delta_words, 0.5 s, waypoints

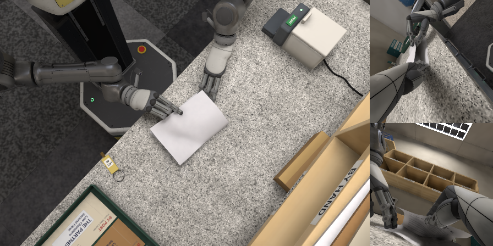R -26 892 243, 88 30 -38, 21 -95 -25, 0, tips 17 40 136, 18 54 135, 7 48 68, -12 47 60. L 111 958 384, 29 95 -11, 49 -5 87, 39, tips 30 -104 101, 29 -154 105, 5 -166 110, -19 -156 105. Camera 953, -1 97 23, 100 1 0

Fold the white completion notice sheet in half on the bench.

R near 1t502518494i502486495m500499500r500499500 L right 5 up 11 away 6 tipaway 1 close 1t500500499i501502503m500500500r500500500
